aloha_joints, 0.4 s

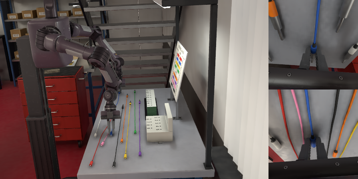R joints 75 17 -130 87 -70 -20 78, 372 -212 870, 0 -43 -90, 100 0 0, 12. L joints 71 60 -123 83 -51 -27 26, 380 497 871, 0 43 -90, -100 2 0, 12. Torso joints 918. Base. Camera 549 -1727 1630, -2 95 -32, 100 1 -5
[1.240, 1.049, -2.148, 1.454, -0.887, -0.478, 0.461, 0.11, 1.304, 0.289, -2.276, 1.516, -1.216, -0.344, 1.361, 0.11, 0.918, 0.000, 0.000, 0.000]

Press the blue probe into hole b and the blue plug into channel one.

[1.455, 1.183, -2.098, 1.643, -1.116, -0.399, 0.549, 0.00, 1.493, 0.428, -2.174, 1.738, -1.301, -0.236, 1.429, 0.00, 0.917, 0.000, 0.000, 0.000]
